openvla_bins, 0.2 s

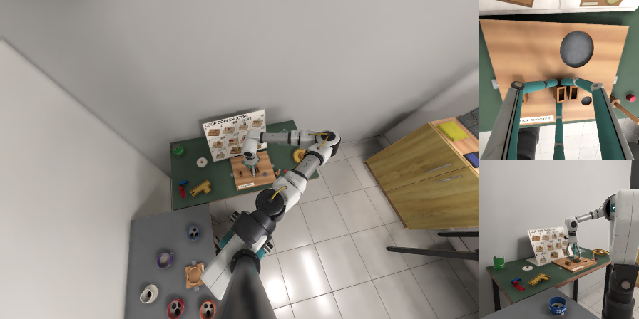R 84 60 1095, 12 41 91, 95 22 -22, 30, tips 0 -11 199, 10 5 200, -36 21 200. Base. Head -48 64. Camera 1047, 0 -43 -90

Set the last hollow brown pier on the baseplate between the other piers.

127 129 130 131 141 122 21 128 128 128 128 128 128 128 128 128 128 128 128 128 128
